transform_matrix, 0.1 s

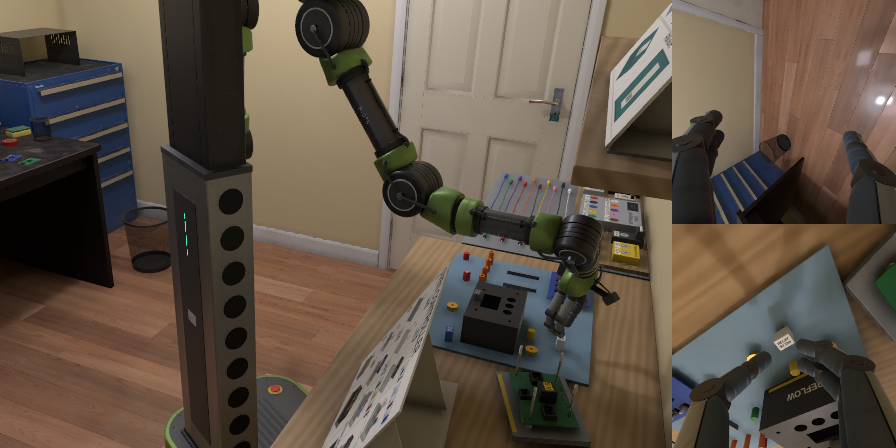R 328 -720 917, -3 11 -99, -100 -6 2, 27, tips 0 -22 145, 12 21 146, -12 21 146. L 217 647 822, 54 41 -74, -62 -40 -67, 126, tips 0 75 145, 12 -74 147, -12 -74 147. Base. Camera -723 -1295 1620, 56 72 -41, 80 -60 3
right matrix: 0.061 -0.998 -0.030 0.328 -0.991 -0.064 0.114 -0.720 -0.116 0.023 -0.993 0.917; gripper: 0.027; thumb: 0.000 -0.022 0.145; index: 0.012 0.021 0.146; middle: -0.012 0.021 0.146
left matrix: 0.569 -0.624 0.536 0.217 -0.821 -0.397 0.409 0.647 -0.042 -0.673 -0.738 0.822; gripper: 0.126; thumb: 0.000 0.075 0.145; index: 0.012 -0.074 0.147; middle: -0.012 -0.074 0.147
base: 0.000 0.000 0.000

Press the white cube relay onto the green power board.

right matrix: 0.128 -0.991 -0.035 0.328 -0.988 -0.131 0.084 -0.719 -0.088 0.024 -0.996 0.918; gripper: 0.026
left matrix: 0.569 -0.624 0.536 0.217 -0.822 -0.398 0.408 0.647 -0.041 -0.673 -0.739 0.822
